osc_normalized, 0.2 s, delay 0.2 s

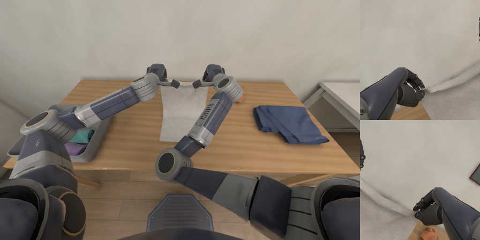R 645 -132 1071, 58 9 -81, 81 -3 58, 0, tips 13 40 125, 25 50 126, 4 53 126, -13 47 122, -28 49 110. L 649 81 1072, 58 -12 -81, -81 1 -58, 0, tips 16 -44 122, 22 -60 126, 4 -56 125, -12 -52 121, -27 -54 109. Base. Head 0 52. Camera 110 1 1423, 62 0 -79, 0 -100 0

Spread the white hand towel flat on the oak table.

[0.000, 0.000, 0.000, 0.000, 0.000, 0.000, 1.00, 0.000, 0.000, 0.000, 0.000, 0.000, 0.000, 0.000, 0.000, 0.000, 0.000, 0.000, 0.000, 0.000, 0.000, 0.000, 0.000, 0.000, 0.000, 0.000, 0.000, 0.000, 1.00, 0.000, 0.000, 0.000, 0.000, 0.000, 0.000, 0.000, 0.000, 0.000, 0.000, 0.000, 0.000, 0.000, 0.000, 0.000, 0.000, 0.000, 0.000, 0.000, 0.000]
